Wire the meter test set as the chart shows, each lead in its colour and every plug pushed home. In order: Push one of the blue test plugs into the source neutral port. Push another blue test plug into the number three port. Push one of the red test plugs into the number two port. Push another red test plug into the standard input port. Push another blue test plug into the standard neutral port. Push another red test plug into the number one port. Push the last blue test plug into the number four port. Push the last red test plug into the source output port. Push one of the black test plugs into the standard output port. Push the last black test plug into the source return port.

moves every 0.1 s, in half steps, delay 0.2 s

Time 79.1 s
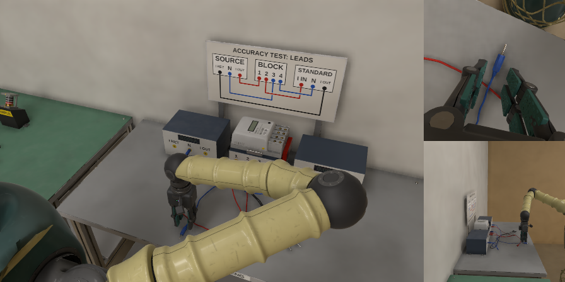C537 R469729448500600500405500530034e557631376

R498516497500514500500
R499520496500510500500
R499520498500504500500
R498516501
R498512501
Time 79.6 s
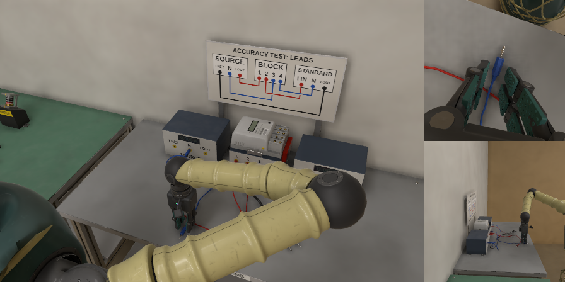C537 R469733447500600500407500537027e557632377

R500510500
R499508498
hold
hold
R500502500498500501473
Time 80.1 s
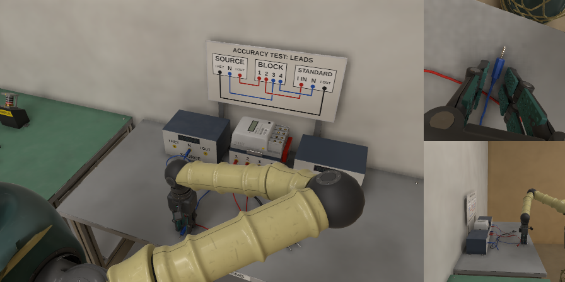C537 R469735447501600500407501537027e557633378

R500500500
R500500500
hold
hold
R497498500
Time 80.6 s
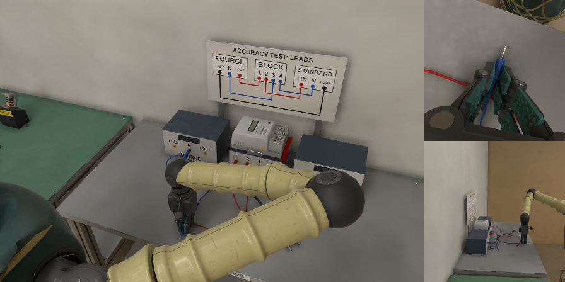C537 R469735447500600500407500537011e557633378

R497494500
R500488500
R503474500500504500500e505494483
R504458502500508500500e504490479
R513444507500522500500
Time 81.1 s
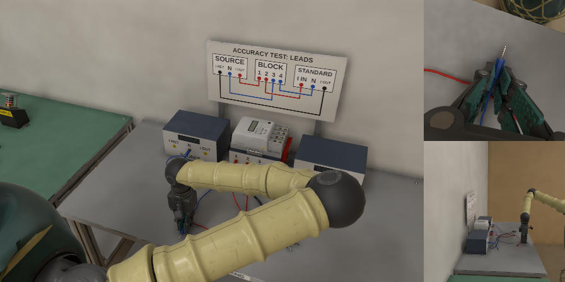C537 R469732447500600500407500538011e557632376

R523436513500538500500
R538440519500558500500e503478462
R551450523499574498500e506486462
R561466529499586498500e505492468
R566480529499592498500e503494472
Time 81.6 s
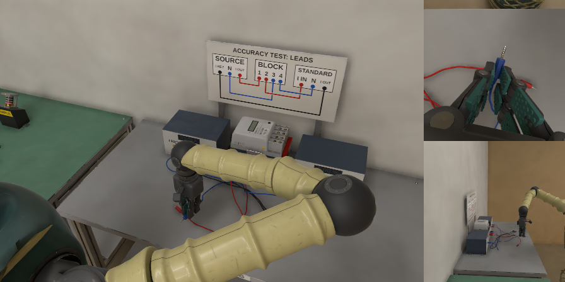C537 R477716451500600500432500574011e558627367

R568492531499592498500e504498476
R570498531499592498500e504500482
R570500531500592497500e503500485
R572500533500594497500e501500489
R570500531499594498500e501500492
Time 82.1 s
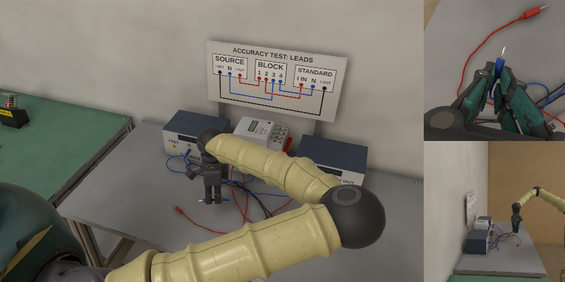C537 R495714459500600500506500600011e559627361

R569500532499594498500e500498497
R572500533500594497500e500496497
R570500531500592497500e498496501
R568502531499592498500e498496504
R569506532499592498500e497496510
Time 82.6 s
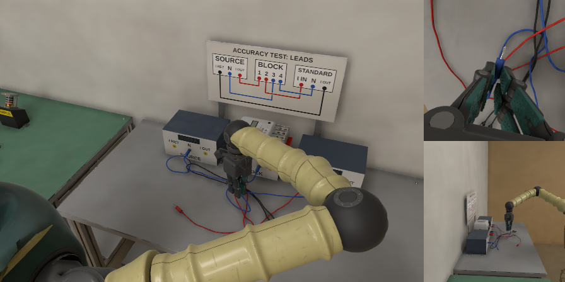C537 R515714467500600499582500558011e559627359

R567512534500588497500e498500514
R562518533500580497500
R551524536502562499500
R541528539502546499500
R528524536499526498500
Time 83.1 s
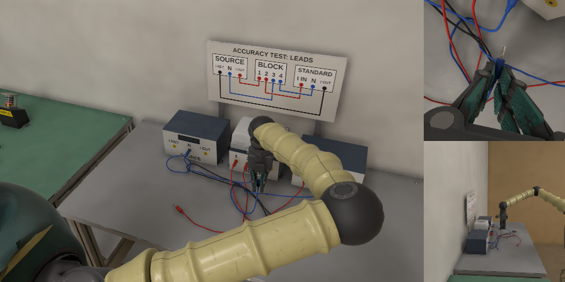C537 R534718478499600499597501476011e558626365

R516518530499512498500e495508529
R508510519502504499500
R503502510
R499498506
hold
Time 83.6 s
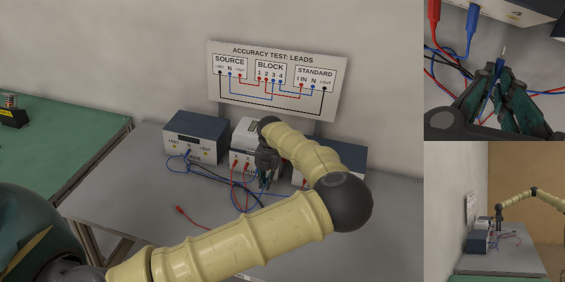C537 R539722484500600499593500463011e557628371

R498500501
hold
R500498500
R501496512
R504492525
